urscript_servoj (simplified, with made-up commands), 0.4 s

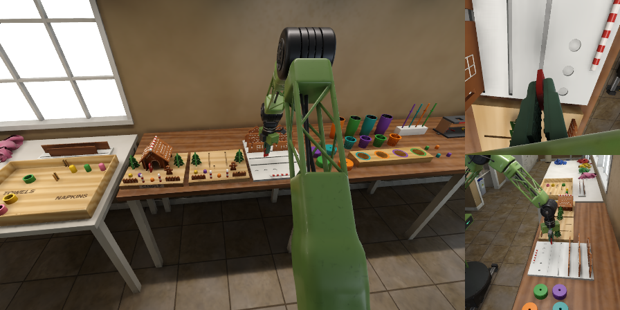R joints 6 47 92 0 41 62, 928 -96 78, 0 0 -100, -93 -37 0, 6. Torso joints 615. Base. Camera 27 186 757, 80 -9 -60, -11 -99 0
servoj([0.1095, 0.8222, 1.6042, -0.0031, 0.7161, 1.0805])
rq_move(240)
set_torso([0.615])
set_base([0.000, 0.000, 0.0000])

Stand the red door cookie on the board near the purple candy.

servoj([0.0257, 0.7976, 1.6159, -0.0042, 0.7280, 0.8631])
rq_move(255)
